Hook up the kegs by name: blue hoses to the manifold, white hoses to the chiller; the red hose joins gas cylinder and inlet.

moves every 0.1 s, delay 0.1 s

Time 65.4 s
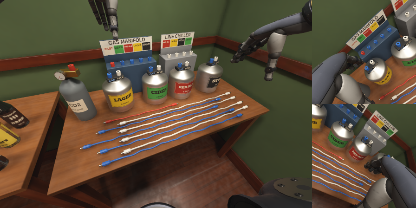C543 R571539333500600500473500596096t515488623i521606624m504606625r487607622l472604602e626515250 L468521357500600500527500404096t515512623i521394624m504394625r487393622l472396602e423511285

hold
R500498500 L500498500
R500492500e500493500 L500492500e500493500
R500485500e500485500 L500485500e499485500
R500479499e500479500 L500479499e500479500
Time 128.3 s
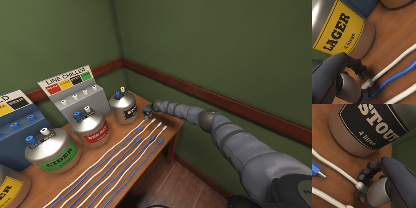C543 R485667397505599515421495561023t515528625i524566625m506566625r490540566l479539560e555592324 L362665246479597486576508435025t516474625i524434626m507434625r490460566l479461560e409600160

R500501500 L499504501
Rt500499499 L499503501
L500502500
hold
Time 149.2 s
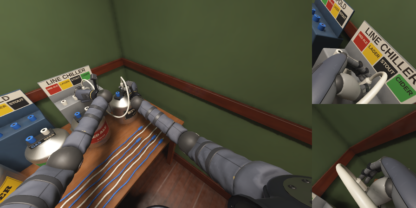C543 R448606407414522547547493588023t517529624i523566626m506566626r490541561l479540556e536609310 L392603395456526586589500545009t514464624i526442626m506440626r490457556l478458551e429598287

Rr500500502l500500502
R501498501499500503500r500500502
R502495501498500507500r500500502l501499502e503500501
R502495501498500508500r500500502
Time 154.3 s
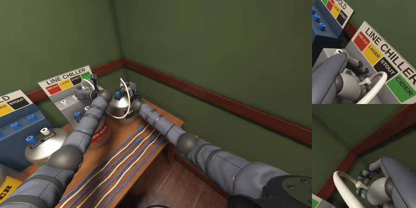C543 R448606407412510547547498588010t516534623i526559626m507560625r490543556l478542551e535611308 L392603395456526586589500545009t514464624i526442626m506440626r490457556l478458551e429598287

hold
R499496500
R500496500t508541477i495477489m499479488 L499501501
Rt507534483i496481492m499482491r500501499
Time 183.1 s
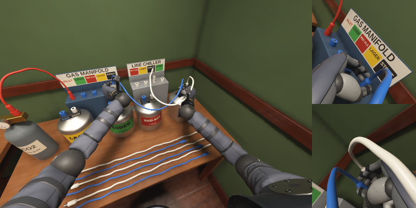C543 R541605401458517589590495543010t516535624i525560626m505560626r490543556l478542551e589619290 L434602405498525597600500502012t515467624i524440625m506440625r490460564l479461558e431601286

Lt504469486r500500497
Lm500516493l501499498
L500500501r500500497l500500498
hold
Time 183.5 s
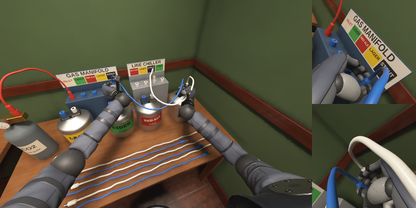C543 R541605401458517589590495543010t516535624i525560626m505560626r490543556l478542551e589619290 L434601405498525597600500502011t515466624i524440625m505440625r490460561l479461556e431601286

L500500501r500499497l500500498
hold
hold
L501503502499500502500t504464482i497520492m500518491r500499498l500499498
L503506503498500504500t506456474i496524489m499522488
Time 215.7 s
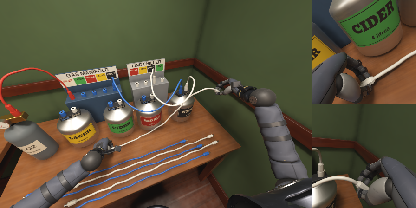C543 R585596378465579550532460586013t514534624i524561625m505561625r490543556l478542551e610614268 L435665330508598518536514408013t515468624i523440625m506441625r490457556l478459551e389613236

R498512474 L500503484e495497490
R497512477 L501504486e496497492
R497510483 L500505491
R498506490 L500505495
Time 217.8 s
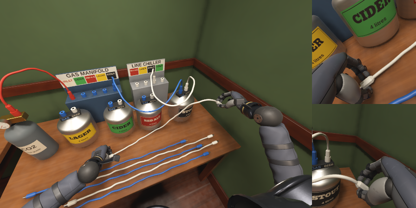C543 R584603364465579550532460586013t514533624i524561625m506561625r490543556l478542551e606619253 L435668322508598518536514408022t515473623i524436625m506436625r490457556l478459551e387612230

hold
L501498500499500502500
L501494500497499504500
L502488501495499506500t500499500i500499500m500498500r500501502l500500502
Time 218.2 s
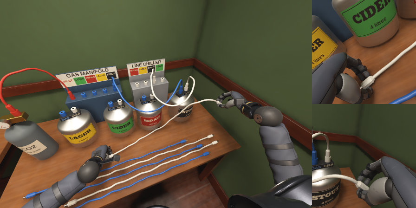C543 R584603364465579550532460586013t514533624i524561625m506561625r490543556l478542551e606619253 L435667322508598518536514408022t515473624i524437625m506436625r490457556l478459551e387612230

L503484500493499509500t500498500r501503503l501503503
L505482499492499511500i500498500r500502506l501502505
L507482497492499511500r500501504l500501502
L507484496493499509500l500500502
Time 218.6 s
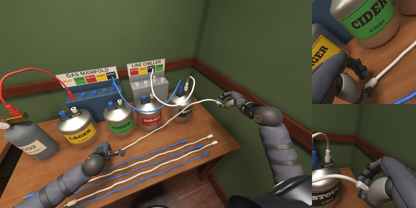C543 R584603364465579550532460586013t514533624i524561625m506561625r490543556l478542551e606619253 L436661321495600508536509407023t515472624i524435625m506435625r490460560l479461554e390613237

Rt502514496i498494498 L507486495494499507500r500500502l501501502
L505490496496499504500r500500502
L503495497r500500502l501500502
L501498499r500500502
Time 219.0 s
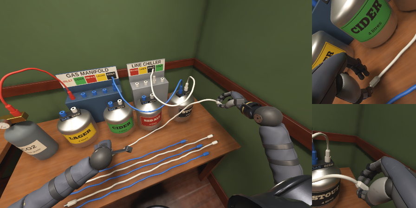C543 R584603364465579550532460586013t514533624i524561625m506561625r490543556l478542551e606619253 L439655319484599499537505407023t515472624i524434625m506435625r490460563l479462557e393614244

Lr500500502
Lr500500502l500500501
hold
hold
L499503503500498500500l500499501
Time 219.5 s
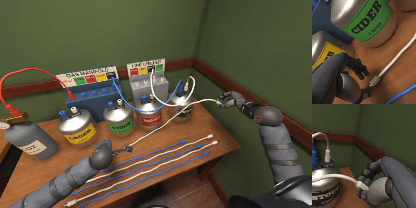C543 R584603364465579550532460586013t514533624i523561625m506561625r490543556l478542551e606619253 L439654319484599499537505407023t515472624i524434625m506435625r490460566l479462559e394614244

L497508506500495500500e504501506
L496515509500491500500
L496521510500489501500
L498520506500492501500
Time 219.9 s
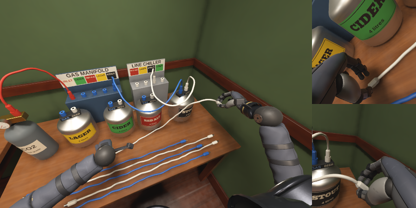C543 R584603364465579550532460586013t514533624i523561625m506561625r490543556l478542551e606619253 L438659322484599497546505411023t515472624i524434625m506435625r490460566l478461560e396615246

L499515502501495500500
L499512501
L499510500
L500507500
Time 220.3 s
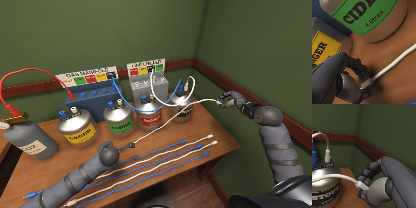C543 R584603364465579550532460586013t514533624i523561625m506561625r490543556l478542551e606619253 L437666323484599497552506415023t515472624i524434625m506435625r490460566l479461560e400618247

L500504500
L500502500
hold
hold
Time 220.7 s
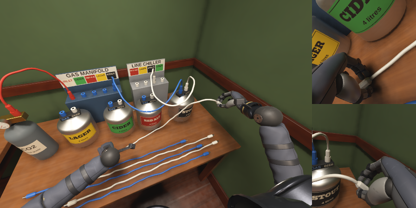C543 R584603364465579550532460586013t514533624i523561625m506561625r490543556l478542551e606619253 L437667323484599497552506415023t515472624i524434625m506435625r490460566l479461560e400618246

Lt500497500i500502501m500504500
Rt501515495 Lt500495500i500503501m500505500
Li500504500m500505500
Lt500496500i500506500m500506500
Lt499501500i500506500m500501500
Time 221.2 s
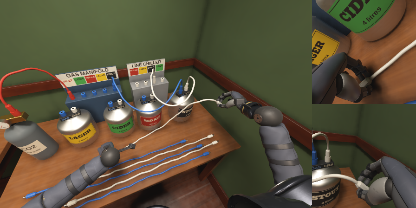C543 R584603364465579550532460586013t514533624i523561625m506561625r490543556l478542551e606619253 L437667323484599497552506415016t516469625i524438626m506439626r490460566l479461560e400618246

Lt500499499i500502499m500502499
Lt500491497i499503498m500504497r500500499l500500499
Lt501483495i499504498m500507497r500500497l501500497
Li499506498
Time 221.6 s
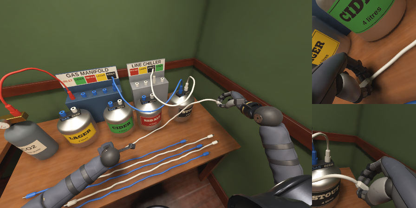C543 R584603364465579550532460586013t514533624i523561625m506561625r490543556l478542551e606619253 L437667323484599497552506415014t515469624i524440625m507441625r490460566l478461559e400618246

Lt501485496r500500497l501500497
Lt501486496m499507497r500500497
Lr500500497l500500498
Lr500500497l500500498
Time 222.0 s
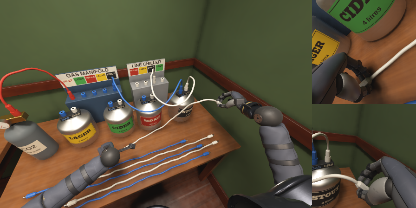C543 R584603364465579550532460586013t514533624i523561625m506561625r490543556l478542551e606619253 L437667323484599497552506415013t516467624i524440625m507440625r490460562l479461556e400618246

hold
Lr500499497l500499498
Lt501485496i499507498m500508497l500499498
R498496499 L501495500501499498500t501484495l500499498
R496490498t500514496 L501488500502498496500r500499498l500499498
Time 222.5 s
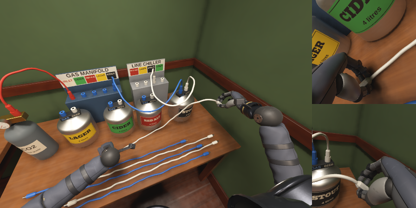C543 R584603364465579550532460586013t514533624i523561625m506561625r490543556l478542551e606619253 L437667323484599497552506415012t516467624i524440625m506440625r490459558l479460553e400618246

R492482496500501502500 L499477500504496494500i498508497
R488475493501502505500 L497466499506495492500e488493495
R483472493501503507500 L493459497508493490500r499498499e484490493
R479473494501504509500 L489456496509492490500
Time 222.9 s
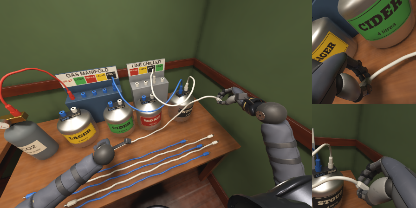C543 R580595362462577551536461585013t514533625i523561625m506561625r490543556l478542551e607619256 L437656323495600504558506419012t516467624i524440625m507440626r490458556l478459551e397617244

R475476497501504510500 L487456496509493490500t502483494m499509496
R473479501502504510500 L485456495509493491500t502484495
R472482506502505509500 L483456495509492492500
R471484509502505509500 L483457496509492492500t501483494e485488492
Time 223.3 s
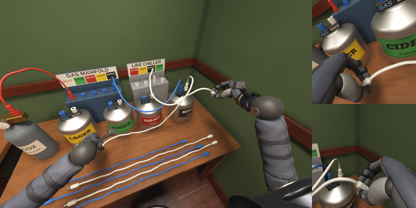C543 R570585361455571555545465582013t513533625i523561625m506561625r490543556l478542551e603620265 L432638322507598516567508426012t516467624i524440625m507441625r490457556l478459551e390613240

R470487513502505509500 L482457497509492493500t501484495m499508497e486487493
R470490516502505509500 L482458498510492493500e488489493
R471492518502505509500 L482459499511491493500e490490494
R471493520502505508500 L481460499511491494500
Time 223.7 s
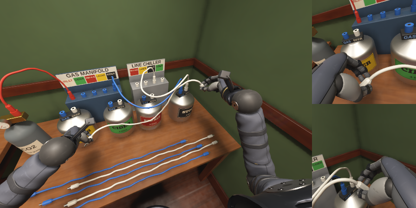C543 R556579368450562561557470576013t513533625i523561625m506561625r490543556l478542551e595621278 L424617321515593534577510437012t516467624i523440625m506441625r490457556l478459551e384607236

R472493521502505508500 L481461501511490495500
R472494522502505508500 L481463502511490495500
R472496523503505507500 L481465504512489495500
R472496523503505506500t502515495 L480468505513489496500
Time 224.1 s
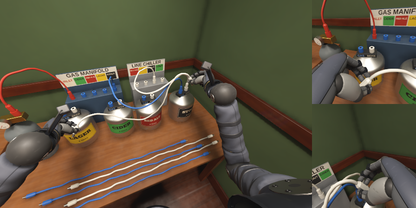C543 R543576378449554567566475571013t513533624i523561625m506561625r490543556l478542551e581623289 L416600322516584551587513452012t516467624i523440625m506441626r490457556l478459551e382604235

R472497523502505507500e470498517 L481472507513489496500e498497503
R473498524502505507500 L482475508513488496500e500498505
R474498525502505506500 L482479509513488497500
R474499525503505506500 L482483511512488497500
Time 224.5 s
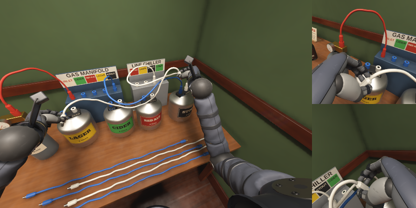C543 R531574388449546572574480565013t513533624i523561625m506561625r490543556l478542551e568622296 L407587326510572569594515471012t516467624i523440625m506441626r490457556l478459551e381603236

R473500525503505507500e472495511 L482487512513487498500
R473501525502505507500e484490515 L483490513513487498500
R473501525502505506500e493485518 L484495513513488498500
R474502526502506506500e496483519 L485499515513487499500t500484495i499507498
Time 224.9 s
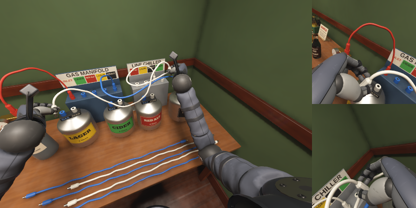C543 R519574400451539578580485558013t513534624i523561625m506561625r490543556l478542551e557619302 L399581332498557582599515492012t516467624i523440625m506441626r490457556l478459551e384605239

R475504525502506506500e495482518 L485503516512487499500
R474506525502505506500e493482518 L485506516512487498500
R474508525503505507500t503517494i499493498e491481517 L486509516512487499500
R475510525503506507500t504519494i499492498m500491497e489480517 L487512517512487499500
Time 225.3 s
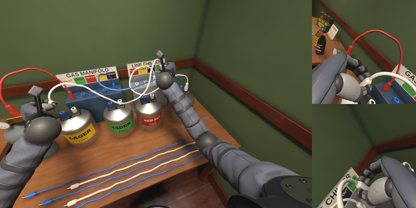C543 R508576411454532583586491551013t513534624i523561625m506561625r490543556l478542551e554611310 L391582339482541589598512514012t515467624i524440625m506441626r490457556l478459551e389610242

R477514523502505506500t504520493i499491497m500491496e487481515 L488514517513487499500
R479518522501504504500t503521493m500490496e482487509 L489515517512487499500
R484520517501502503500t503522491i498489496m500489495e483493503 L492514515510488500500
R489520511e488498500 L494511512509490500500
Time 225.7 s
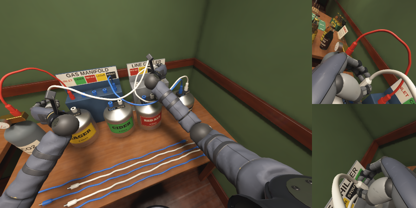C543 R498582422458526587590496544012t514534624i524561625m506562625r490543556l478542551e548604316 L385588347465525590594507535012t515467624i524440625m506440626r490457556l478459551e396615247

R495516506500500500500t504523491e494500499 L496508508507493500500
R498510503e497501500 L498505505504496500500
R499505501 L499502503
R500501500
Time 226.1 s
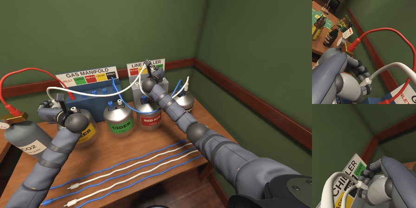C543 R496588424458525587590496544012t514535624i523561625m507562625r490543556l478542551e544603316 L384591350457517588590504543012t515467624i524440625m506440626r490457556l478459551e401617251

hold
L500499499
hold
hold
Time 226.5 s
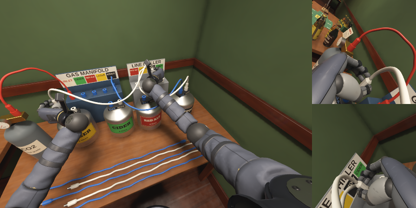C543 R496588424458526587590496544012t514535624i523561625m507562625r490543556l478542551e544603316 L383591350457517588590504543012t515467624i524440625m506440626r490457556l478459551e401617251

R500500500
hold
R495501500
R489504499 L501500500
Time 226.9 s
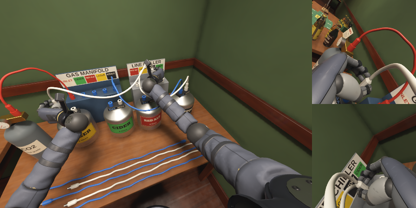C543 R496588424458526587590496544012t514535624i523561625m507562625r490543556l478542551e544603316 L383591350457517588590504543012t515467624i524440625m506440626r490457556l478459551e401617251

R482507498 L505502505
R478510498500500501500 L510506512499499501500
R480515499 L515513518498499502500
R483518499500500501500 L518519520498500503500
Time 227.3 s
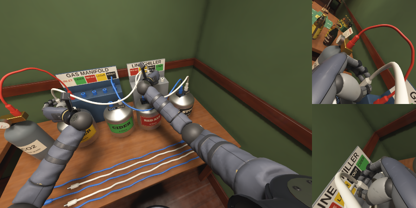C543 R488592424458525587590497544012t514535624i523561625m507562625r490543556l478542551e539603315 L386593354456518588590505544012t515467624i524440625m506440626r490457556l478459551e404617254

R489516499 L514518514
R496511499 L507515506e504501502
R499507499 L502510501
R500505499 L500506500
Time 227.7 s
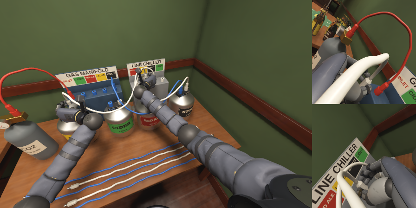C543 R484598423458525587590497544012t514535624i523561625m507562625r490543556l478542551e535603314 L391600359455518588589508544012t515467624i524440625m506440626r490457556l478459551e409618257

R500505500 L500505500
R501505500 L500505500
R500503500 L500504499
L500502500t502483494i499508497m500509496
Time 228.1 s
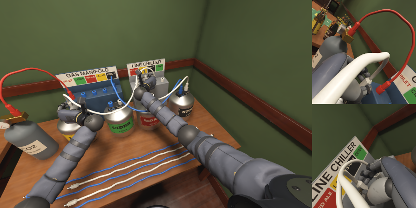C543 R484600423458525587590497544012t515535624i524561625m507562625r490543556l478542551e535604314 L391602359456518588590508544012t515467624i524440625m506440626r490457556l478459551e409618257

L500502501499500500500t502481493i498509497m500510495
Lt502479492i498510497m499511495
Lt501478491i498511496m499512494
R500505501t504535483i497482493m498482492l500500501 L500504501t503466483i497518492m498518490r500500501
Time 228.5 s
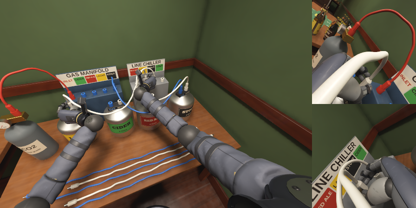C543 R484600424458525587590497544012t515535624i524561625m507562625r490543556l478542551e535604314 L391602359455518588590508544012t516466624i524440626m506440626r490457556l478459551e409618257

R499508501t506543475i496477490m498478488 L500507502t505458476i496523489m498523487
R498512502t506544474m498478488 L501511503t505458475m500523487
R497515503i499476489m499478488l501500500 L501513504t505458475i496524489
R497516503i502475489 L501513505t505458475r500500499
